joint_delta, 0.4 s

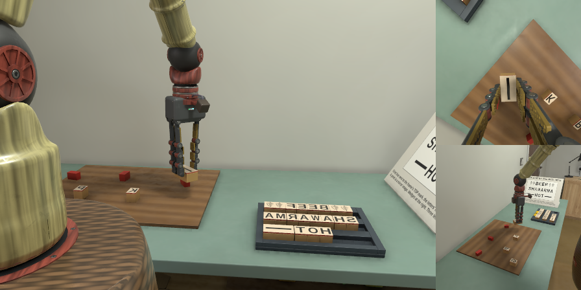R joints 26 21 34 86 1 39 -56, 558 -250 92, 0 1 -100, -48 88 1, 33. Torso joints 231. Base. Camera -392 -195 386, 96 -14 -25, -14 -99 0

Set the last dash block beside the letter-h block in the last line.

R620467515540493481254491 B500500500
